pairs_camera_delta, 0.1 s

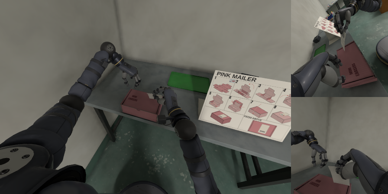R 47 -14 549, -56 -13 82, 24 -97 1, 0, tips 14 41 123, 22 51 125, 5 51 125, -10 43 56, -22 42 51. L -83 -73 661, 1 72 69, -99 -11 12, 32, tips 15 -24 124, 23 -70 125, 6 -70 125, -10 -40 66, -21 -39 60. Base. Head 19 46. Camera 590, 0 -70 -72

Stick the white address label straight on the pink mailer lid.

R: position x=-9 y=-2 z=+2 rotation rx=-0.2 ry=-0.4 rz=+0.1 thumb thumb_x=+3 thumb_y=+16 thumb_z=-6 index index_x=-2 index_y=-11 index_z=-5 middle middle_x=+0 middle_y=-10 middle_z=-6 ring ring_x=+0 ring_y=+0 ring_z=+0 little little_x=+1 little_y=-1 little_z=+1 | L: position x=+0 y=+0 z=+0 rotation rx=+0.0 ry=-0.1 rz=-0.1 grip=-1 thumb thumb_x=+0 thumb_y=+0 thumb_z=+0 index index_x=+0 index_y=-1 index_z=+0 middle middle_x=+0 middle_y=+0 middle_z=+0 little little_x=+0 little_y=+0 little_z=+0 | base forward=+0 left=+0 turn_left=+0.0
